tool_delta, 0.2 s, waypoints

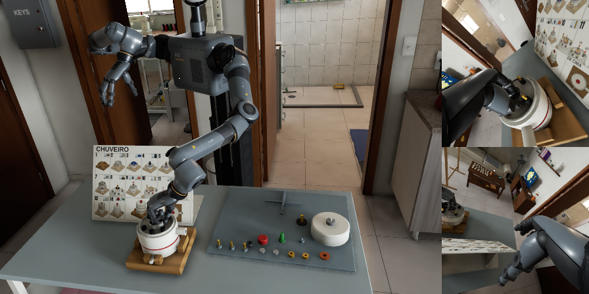R -410 426 1218, 0 100 0, -67 0 -75, 96, tips 17 -13 122, 29 106 123, 6 107 125, -18 107 121. L -255 735 871, -8 100 1, 99 8 -6, 0, tips 16 -41 123, 24 -56 124, 6 -56 125, -14 -43 56. Camera 1717, -4 48 88, 100 8 0

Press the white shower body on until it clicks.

R500500500 L500500503500500500500t510459474i498525487m500524485r500500500
